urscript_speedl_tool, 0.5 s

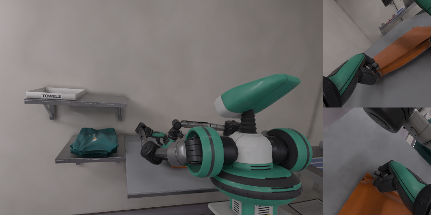R 108 503 978, 43 90 9, -88 44 -20, 1, tips 18 41 123, 24 58 126, 4 57 125, -12 52 121, -28 54 109. L 66 506 1184, 43 90 10, -88 44 -20, 1, tips 16 -45 121, 20 -62 126, 4 -59 125, -13 -54 122, -27 -55 109. Base. Camera 1354, 2 19 98, 100 -9 0

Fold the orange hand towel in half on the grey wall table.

speedl(in_tool([-0.002, 0.009, 0.003, 0.00, 0.00, 0.00]), a=5) # right
rq_move(255) # right
set_thumb([0.001, 0.002, -0.002]) # right
set_index([0.000, 0.000, 0.000]) # right
set_middle([0.000, 0.000, 0.000]) # right
set_ring([0.000, 0.000, 0.000]) # right
set_little([0.000, 0.000, 0.000]) # right
speedl(in_tool([-0.003, 0.010, 0.001, 0.00, 0.00, 0.00]), a=5) # left
rq_move(255) # left
set_thumb([0.000, 0.000, 0.000]) # left
set_index([0.000, 0.000, 0.000]) # left
set_middle([0.000, 0.000, 0.000]) # left
set_ring([0.000, 0.000, 0.000]) # left
set_little([0.000, 0.000, 0.000]) # left
set_base([0.000, 0.000, 0.000])
